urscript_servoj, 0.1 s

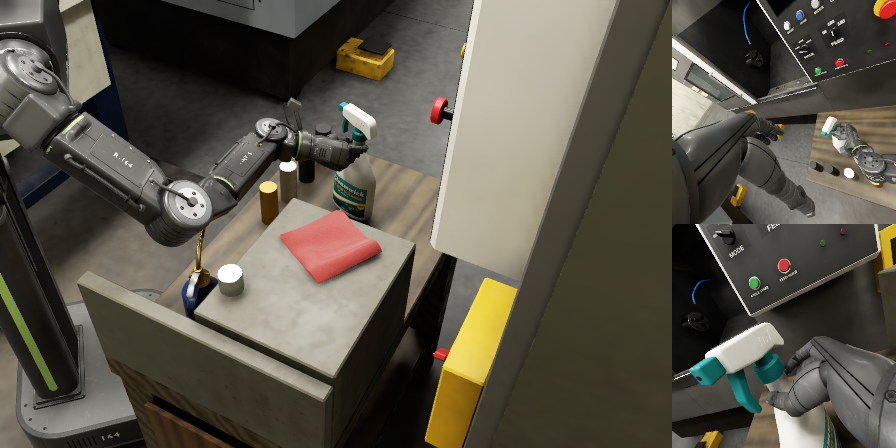R joints 43 27 -64 86 -25 -61 159, 675 -124 932, 82 44 -37, 49 -87 5, 13, tips 14 21 104, 13 56 105, 5 38 53, -8 36 47, -19 36 43. L joints 155 9 -118 90 119 -69 69, 468 -29 1312, 0 0 -100, -100 0 0, 81, tips 13 10 103, 18 -89 104, 3 -90 105, -11 -90 102, -24 -88 86. Torso joints 755. Camera 276 -1167 1769, 23 68 -69, 95 -30 3
servoj([0.7499, 0.4774, -1.1195, 1.5031, -0.4307, -1.0567, 2.7703]) # right
rq_move(213) # right
set_thumb([0.014, 0.021, 0.104]) # right
set_index([0.013, 0.056, 0.105]) # right
set_middle([0.005, 0.038, 0.053]) # right
set_ring([-0.008, 0.036, 0.047]) # right
set_little([-0.019, 0.036, 0.043]) # right
servoj([2.6981, 0.1591, -2.0579, 1.5738, 2.0793, -1.2127, 1.2012]) # left
rq_move(0) # left
set_thumb([0.013, 0.010, 0.103]) # left
set_index([0.018, -0.089, 0.104]) # left
set_middle([0.003, -0.090, 0.105]) # left
set_ring([-0.011, -0.090, 0.102]) # left
set_little([-0.024, -0.088, 0.086]) # left
set_torso([0.755])

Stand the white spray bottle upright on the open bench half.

servoj([0.7492, 0.4795, -1.1185, 1.5081, -0.4290, -1.0587, 2.7697]) # right
rq_move(254) # right
set_thumb([0.019, 0.054, 0.090]) # right
set_index([0.019, 0.022, 0.088]) # right
set_ring([-0.008, 0.035, 0.047]) # right
set_little([-0.018, 0.036, 0.043]) # right
servoj([2.6995, 0.1597, -2.0574, 1.5752, 2.0794, -1.2129, 1.2021]) # left
